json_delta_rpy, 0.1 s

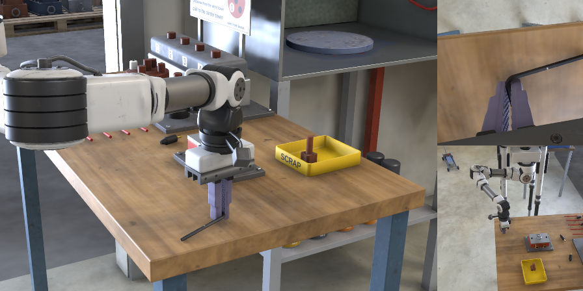R 597 -191 20, 0 -1 -100, -99 -14 0, 5. Base. Camera 111 -1075 528, 45 82 -36, 88 -48 1

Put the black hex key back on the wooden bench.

{"arm": {"position": {"x": 0.0, "y": 0.3, "z": -1.7}, "grip": 0.18}}
